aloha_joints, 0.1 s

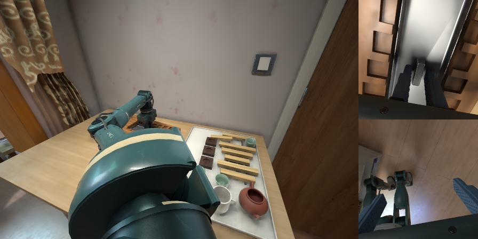R joints -4 122 30 109 -51 100 -148, 336 -344 1115, 0 0 -100, 0 -100 0, 110. L joints 116 121 -100 61 -107 94 77, 59 775 831, 0 0 -100, 69 72 0, 22. Torso joints 313. Base. Head 75 29. Camera 53 88 1268, 23 85 -48, 96 -27 0
[2.018, 2.106, -1.748, 1.056, -1.872, 1.640, 1.341, 0.20, -0.069, 2.125, 0.523, 1.902, -0.896, 1.745, -2.578, 1.00, 0.313, 0.000, 0.000, 0.000, 1.302, 0.500]

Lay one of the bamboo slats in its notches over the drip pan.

[2.013, 2.091, -1.685, 1.087, -1.895, 1.707, 1.368, 0.20, -0.070, 2.126, 0.524, 1.901, -0.896, 1.745, -2.579, 1.00, 0.313, 0.000, 0.000, 0.000, 1.300, 0.500]
